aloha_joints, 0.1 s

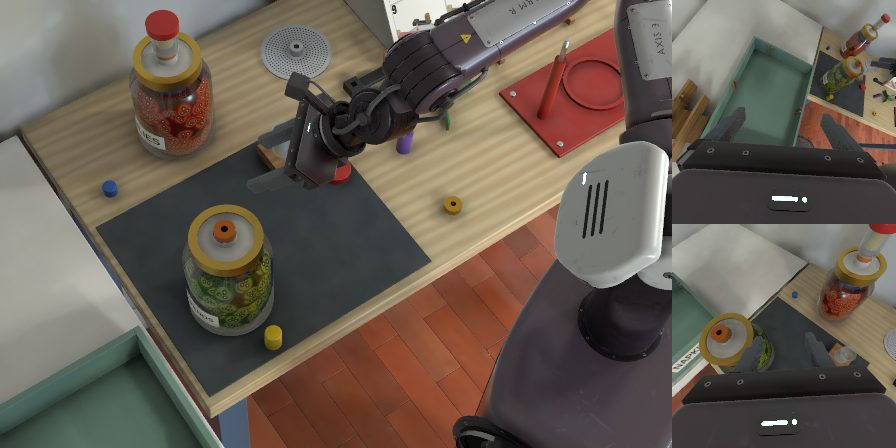R joints 118 48 -116 122 -45 -20 -46, 546 -89 212, 64 31 -70, 43 -90 0, 60. L joints 92 142 -48 135 -76 47 -78, 262 417 354, 63 -27 -73, -13 -96 24, 110. Torso joints 751. Base. Camera 42 554 1433, 26 -44 -86, -82 -57 4
[1.608, 2.485, -0.840, 2.348, -1.318, 0.816, -1.362, 1.00, 2.052, 0.845, -2.023, 2.135, -0.779, -0.353, -0.805, 0.55, 0.751, 0.000, 0.000, 0.000]

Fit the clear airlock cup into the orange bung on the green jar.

[1.607, 2.485, -0.841, 2.348, -1.318, 0.815, -1.362, 1.00, 2.035, 0.913, -2.096, 2.111, -0.738, -0.405, -0.831, 0.55, 0.751, 0.000, 0.000, 0.000]
